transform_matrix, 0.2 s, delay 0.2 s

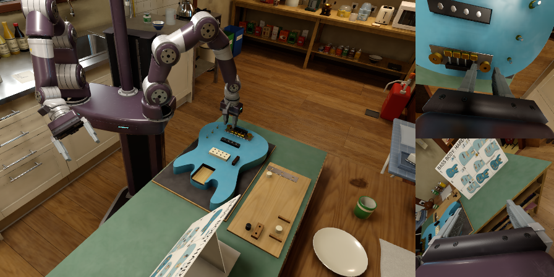R 377 44 1090, 48 73 -49, 64 -68 -37, 94. L -121 482 944, -12 4 -99, -35 -94 0, 36. Base. Camera 965 549 1684, -78 -12 -61, -20 98 6
right matrix: 0.601 0.637 0.482 0.377 0.134 -0.675 0.725 0.044 0.788 -0.371 -0.491 1.090; gripper: 0.094
left matrix: 0.928 -0.354 -0.119 -0.121 -0.351 -0.935 0.042 0.482 -0.126 0.003 -0.992 0.944; gripper: 0.036
base: 0.000 0.000 0.000

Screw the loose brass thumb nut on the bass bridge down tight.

right matrix: 0.600 0.637 0.484 0.377 0.134 -0.676 0.724 0.044 0.788 -0.370 -0.491 1.090
left matrix: 0.981 -0.192 -0.003 -0.119 -0.192 -0.981 0.000 0.482 -0.003 0.000 -1.000 0.942
